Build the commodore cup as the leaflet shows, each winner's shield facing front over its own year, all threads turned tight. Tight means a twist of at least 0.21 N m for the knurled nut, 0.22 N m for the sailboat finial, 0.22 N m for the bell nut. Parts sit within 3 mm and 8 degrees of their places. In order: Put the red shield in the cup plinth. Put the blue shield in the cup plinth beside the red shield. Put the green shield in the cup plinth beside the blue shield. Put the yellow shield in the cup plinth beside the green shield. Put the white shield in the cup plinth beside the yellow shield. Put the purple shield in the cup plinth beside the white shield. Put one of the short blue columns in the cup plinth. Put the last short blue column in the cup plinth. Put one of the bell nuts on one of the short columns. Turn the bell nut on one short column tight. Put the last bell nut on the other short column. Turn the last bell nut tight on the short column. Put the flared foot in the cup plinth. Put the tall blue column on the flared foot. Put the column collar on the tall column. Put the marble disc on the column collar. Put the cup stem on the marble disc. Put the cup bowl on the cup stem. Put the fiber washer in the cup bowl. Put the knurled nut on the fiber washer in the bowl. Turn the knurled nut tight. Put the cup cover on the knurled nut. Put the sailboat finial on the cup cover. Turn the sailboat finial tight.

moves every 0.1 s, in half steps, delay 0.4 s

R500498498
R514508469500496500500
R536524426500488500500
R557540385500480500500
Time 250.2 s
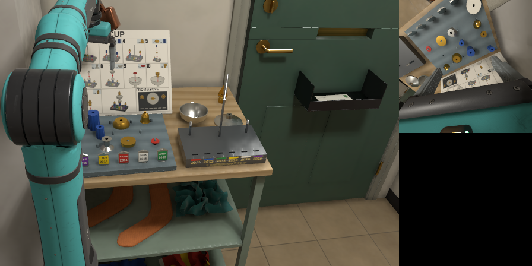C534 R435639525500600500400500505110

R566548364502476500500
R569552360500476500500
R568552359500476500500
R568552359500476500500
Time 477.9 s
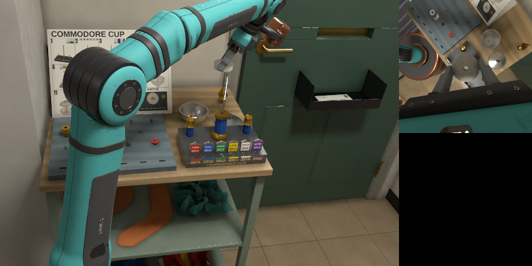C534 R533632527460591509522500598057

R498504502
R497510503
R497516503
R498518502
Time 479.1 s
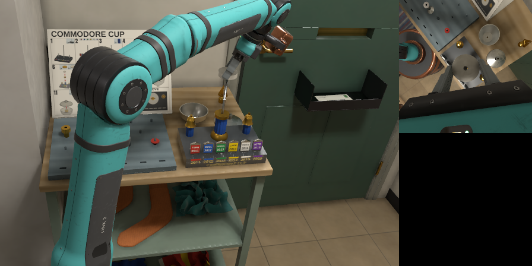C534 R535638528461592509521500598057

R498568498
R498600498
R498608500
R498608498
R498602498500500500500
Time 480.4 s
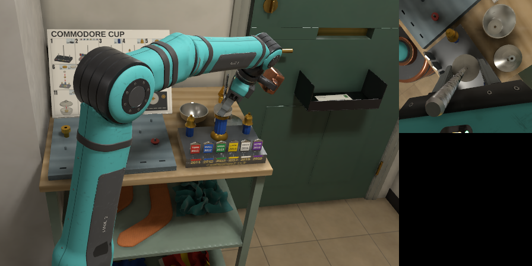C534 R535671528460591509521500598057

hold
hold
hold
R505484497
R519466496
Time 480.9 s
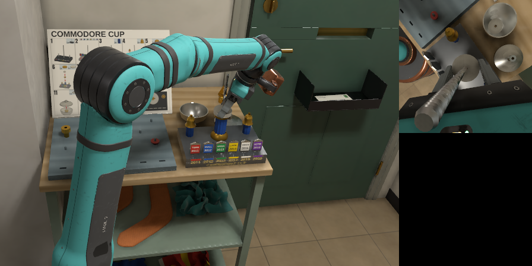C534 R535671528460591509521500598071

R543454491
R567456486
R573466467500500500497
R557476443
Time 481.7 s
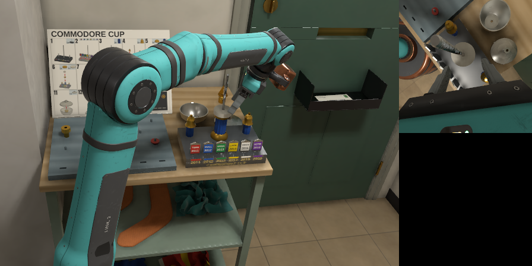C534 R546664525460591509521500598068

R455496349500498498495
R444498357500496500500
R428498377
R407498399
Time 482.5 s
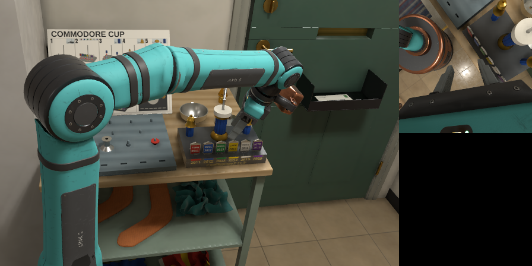C534 R536663483460591509519499598054

R359498513500498500500
R370498542500498500500
R386498574500498500497
R396496603499498502500
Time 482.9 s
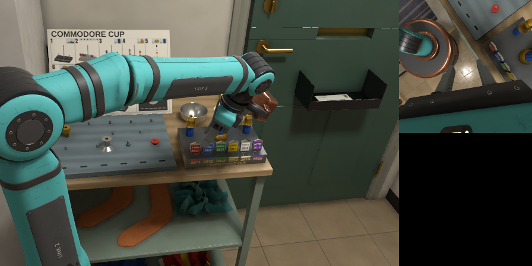C534 R514663475460591508518500598049

R404498621501498502500
R407498629501498502500
R405504622
R403516607
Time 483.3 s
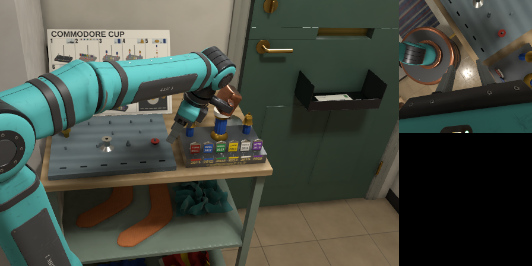C534 R493663482461592506516500599046

R397534577
R389554548
R383572519
R381584499
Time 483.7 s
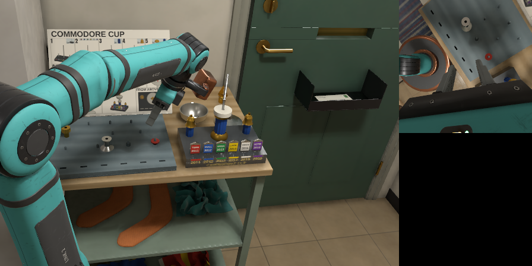C534 R478664502461592505515501599046

R392588491502500501500
R414584487
R443566489
R470538495
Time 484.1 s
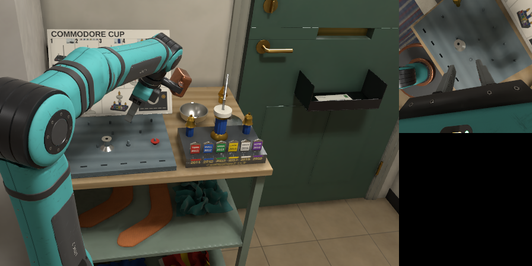C534 R460673510460592506515500599046

R488514499
R496502499
hold
hold
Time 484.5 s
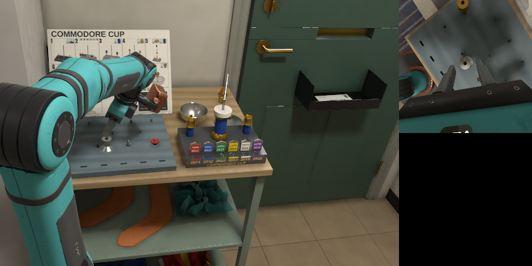C534 R447686508460592506515500599046

R501518498
R503538497
R503540497
hold
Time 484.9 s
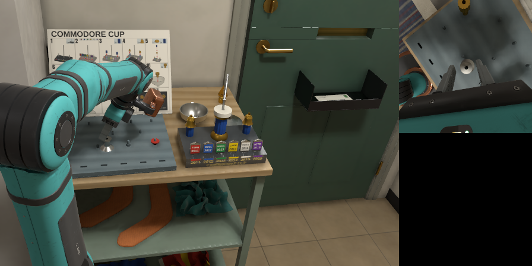C534 R446687508460592506515500599046

R501508498
hold
R499500498500500500460
R499498498500500500460
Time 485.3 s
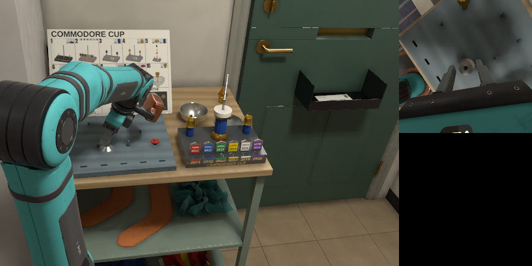C534 R446693508460591506515500599046

R499498498500500500460
R500498500500500500490
R500498500500500500490
R501498498500500500490
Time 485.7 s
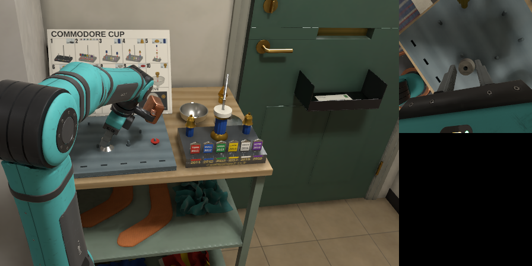C534 R446693508460591506515500599027

R501498498
hold
hold
hold
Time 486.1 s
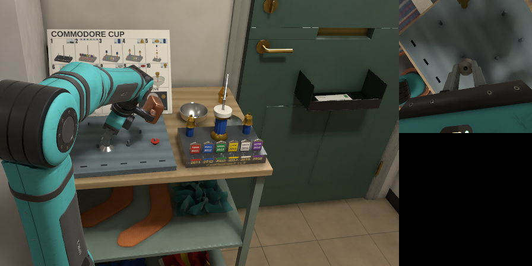C534 R446693508460591506515500599026

hold
R501474498
R506446500
R528412504502498501500
R554392509
R575378515500496500500
R586372518500496500500
R590370519498494499500
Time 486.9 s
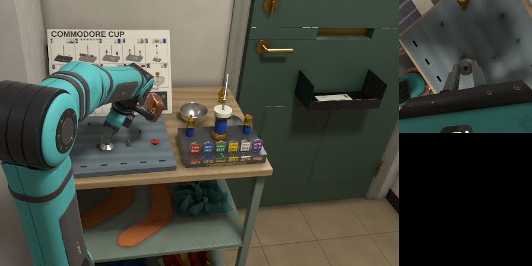C534 R447689508460592506515500599026

R591370518
R590372518500496500500
R591372518500496500500
R591372518500496500500
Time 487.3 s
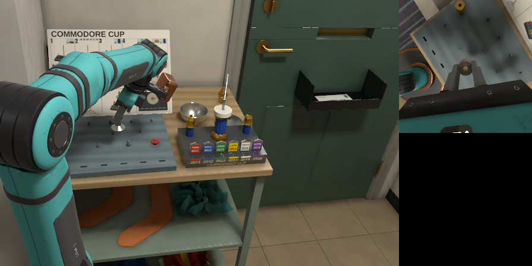C534 R457672510460591506513499599026

R593374519500496500500
R599386519500496500500
R607400520500494500500
R618426524
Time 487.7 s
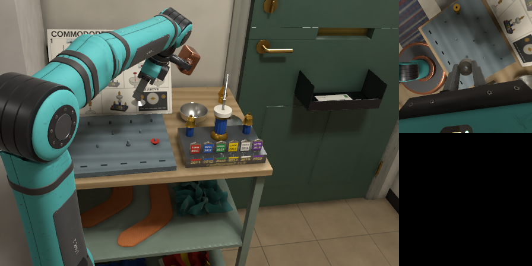C534 R474648514460591505511499599026

R630448527498496499500
R642472530498496499500
R648488531500496500500
R650498532500496500500
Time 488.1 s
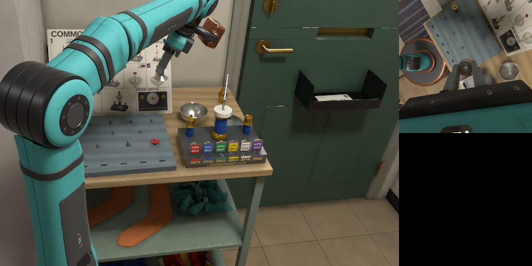C534 R490630517460591504508499600026

R646502532500496500500
R621512526
R589520519
R548518508500498500500
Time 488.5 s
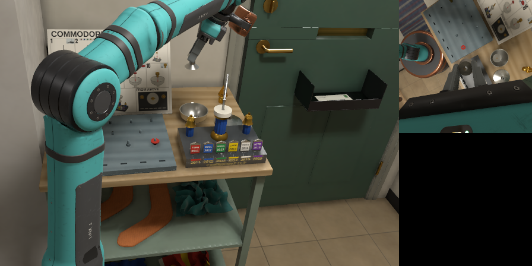C534 R513625523460591503506500600026

R523510502
hold
hold
hold
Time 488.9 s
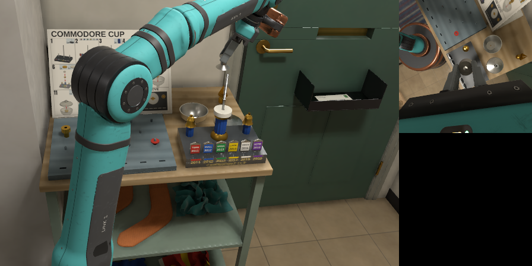C534 R533627527459591502505500600026

hold
hold
hold
R494496498
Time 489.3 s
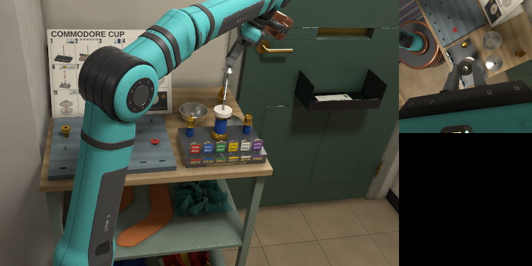C534 R535628527459591502504500600026

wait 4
R498504499
R498510499
R498516499
R498516499
R498516499
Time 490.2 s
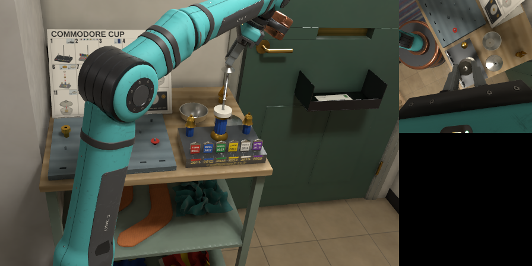C534 R534628527459591502504500600026

R498516499
hold
R497504497
hold
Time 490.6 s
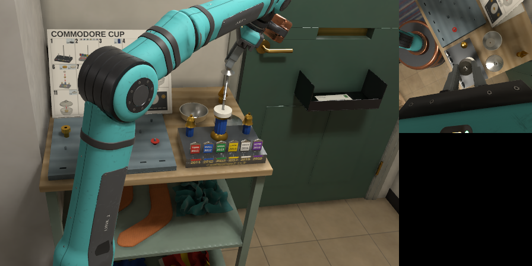C534 R535630528459591502504500600026

hold
hold
R498530499
R498562499
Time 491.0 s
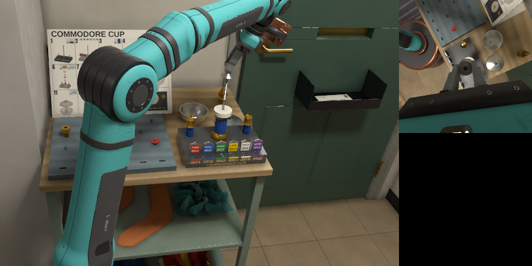C534 R535633528459591502504500600026

R498590499
R499598497
R497596497
R497592497
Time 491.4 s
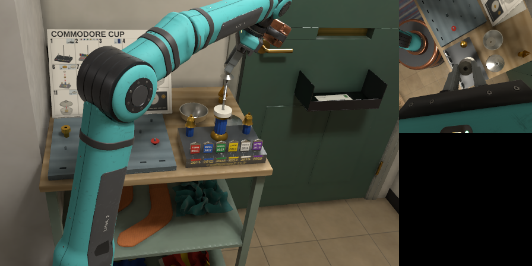C534 R534635528459591502504500600026

R499578497
R499562497
R499540497
R498522499
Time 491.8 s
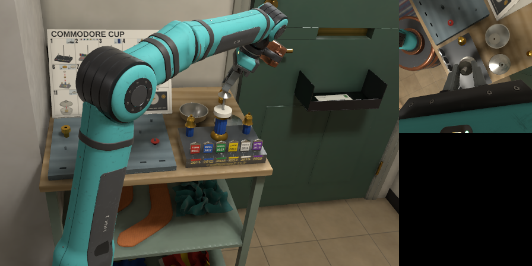C534 R534653528459591502504500600026

R498510499
R498502499
hold
hold
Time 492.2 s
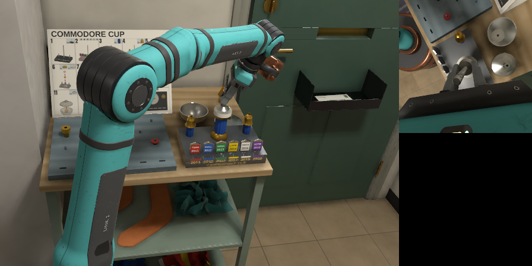C534 R534662527459591502504500600026

R498500499500500500517
hold
hold
hold
R505484498
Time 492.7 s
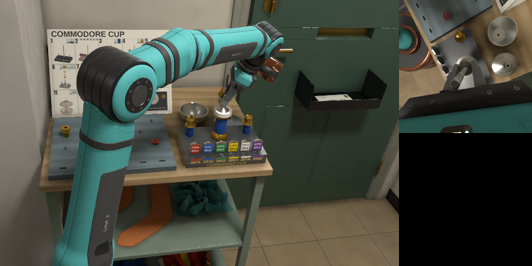C534 R535663528459591502504500600037

R518464499
R540452503
R566456507
R581474524500500496513
R578494546499500493500
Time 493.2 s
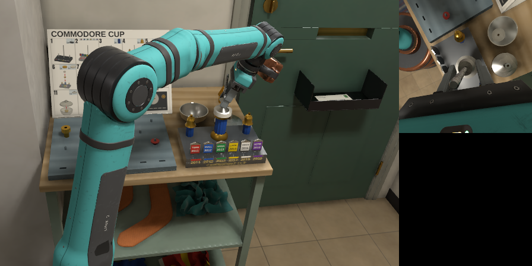C534 R535662528459591502504500600043

R557516577499498487534
R531534606499498482500
R503552620501498478515
R475562619501498476500
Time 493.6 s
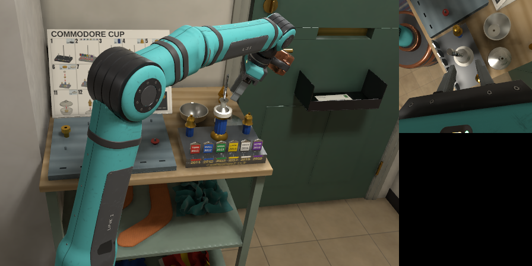C534 R546656530460592502504500600055

R447570610500498475511
R424574599501498475500
R406578583501498474506
R394576563502498476500
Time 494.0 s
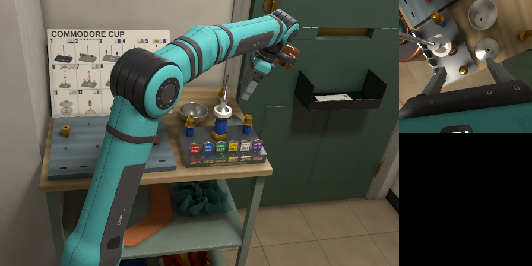C534 R551662547469595500503500600093

R383570537502498475500
R376562510501500476500
R383558493502500477500
R403554485501500482500
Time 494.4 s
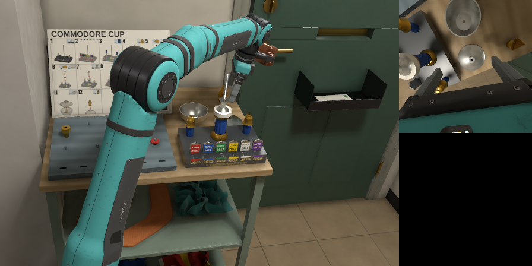C534 R539675563483599500502501600110

R434544488
R465526493
R486510497500500498500
hold
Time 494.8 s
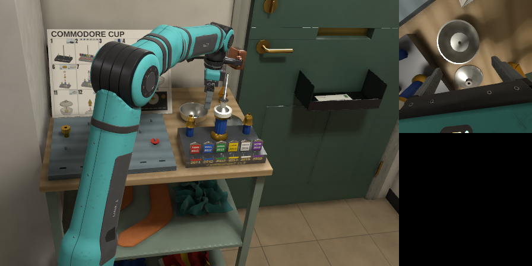C534 R520686566497600500501500600110

hold
hold
E494500
E475500
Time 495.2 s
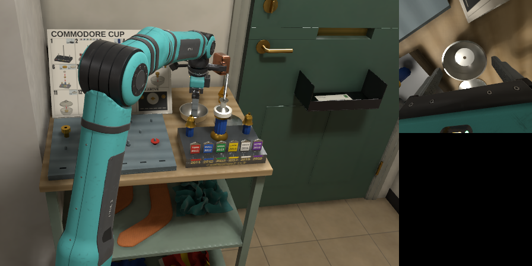C534 R514691565500600500501500600110

E446500
E412500
E382500
E358500
E344500
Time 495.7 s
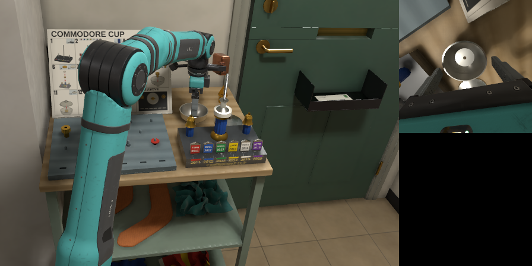C534 R514691565500600500501500600110

E340500
E346500
E361500
E386500
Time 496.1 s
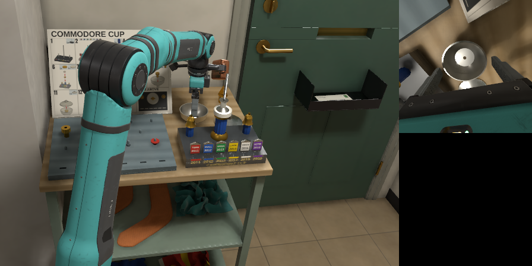C534 R514691565500600500501500600110

E418500
hold
hold
hold
